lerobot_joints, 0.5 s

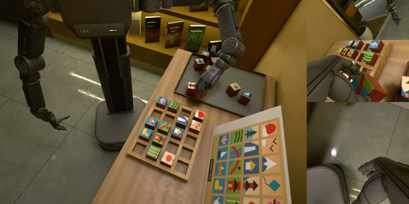R joints 5 32 -58 29 107 -33 11, 179 -331 550, -40 68 -61, 43 -45 -78, 81, tips 13 -10 103, 18 89 104, 3 90 105, -11 90 102, -24 88 86. L joints 94 108 -112 111 118 -55 -70, 321 431 996, 0 1 -100, -52 85 0, 39, tips 13 -13 105, 19 -65 105, 5 -65 105, -9 -34 51, -18 -33 46. Torso joints 815. Base. Camera 818 113 1608, -58 11 -81, 13 99 4
{"right_j1.pos": 5.3, "right_j2.pos": 32.1, "right_j3.pos": -57.5, "right_j4.pos": 28.7, "right_j5.pos": 106.7, "right_j6.pos": -33.1, "right_j7.pos": 11.2, "right_grip.pos": 100, "right_thumb_x.pos": 12.5, "right_thumb_y.pos": -10.4, "right_thumb_z.pos": 103.3, "right_index_x.pos": 17.7, "right_index_y.pos": 89.0, "right_index_z.pos": 104.3, "right_middle_x.pos": 3.3, "right_middle_y.pos": 89.7, "right_middle_z.pos": 105.3, "right_ring_x.pos": -10.5, "right_ring_y.pos": 90.0, "right_ring_z.pos": 102.2, "right_little_x.pos": -23.7, "right_little_y.pos": 87.9, "right_little_z.pos": 85.7, "left_j1.pos": 93.8, "left_j2.pos": 108.2, "left_j3.pos": -111.8, "left_j4.pos": 111.1, "left_j5.pos": 117.9, "left_j6.pos": -55.5, "left_j7.pos": -70.5, "left_grip.pos": 48, "left_thumb_x.pos": 12.7, "left_thumb_y.pos": -13.2, "left_thumb_z.pos": 104.5, "left_index_x.pos": 19.3, "left_index_y.pos": -64.9, "left_index_z.pos": 105.0, "left_middle_x.pos": 4.7, "left_middle_y.pos": -64.5, "left_middle_z.pos": 105.2, "left_ring_x.pos": -8.5, "left_ring_y.pos": -33.9, "left_ring_z.pos": 51.1, "left_little_x.pos": -17.6, "left_little_y.pos": -32.9, "left_little_z.pos": 46.1, "t1.pos": 815.0, "forward.pos": 0.0, "left.pos": 0.0, "turn_left.pos": 0.0}

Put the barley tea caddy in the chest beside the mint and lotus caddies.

{"right_j1.pos": 5.6, "right_j2.pos": 31.5, "right_j3.pos": -57.1, "right_j4.pos": 27.4, "right_j5.pos": 107.0, "right_j6.pos": -33.4, "right_j7.pos": 10.1, "right_grip.pos": 100, "right_thumb_x.pos": 12.5, "right_thumb_y.pos": -10.3, "right_thumb_z.pos": 103.3, "right_index_x.pos": 17.8, "right_index_y.pos": 89.0, "right_index_z.pos": 104.3, "right_middle_x.pos": 3.3, "right_middle_y.pos": 89.6, "right_middle_z.pos": 105.3, "right_ring_x.pos": -10.6, "right_ring_y.pos": 89.9, "right_ring_z.pos": 102.2, "right_little_x.pos": -23.7, "right_little_y.pos": 87.8, "right_little_z.pos": 85.8, "left_j1.pos": 93.8, "left_j2.pos": 75.8, "left_j3.pos": -113.3, "left_j4.pos": 104.1, "left_j5.pos": 125.5, "left_j6.pos": -67.6, "left_j7.pos": -92.5, "left_grip.pos": 30, "left_thumb_x.pos": 12.8, "left_thumb_y.pos": -32.3, "left_thumb_z.pos": 100.5, "left_index_x.pos": 18.7, "left_index_y.pos": -55.5, "left_index_z.pos": 103.3, "left_middle_x.pos": 4.5, "left_middle_y.pos": -54.2, "left_middle_z.pos": 102.4, "left_ring_x.pos": -8.4, "left_ring_y.pos": -34.8, "left_ring_z.pos": 47.8, "left_little_x.pos": -17.9, "left_little_y.pos": -33.9, "left_little_z.pos": 43.8, "t1.pos": 815.9, "forward.pos": 0.0, "left.pos": 0.1, "turn_left.pos": 0.0}
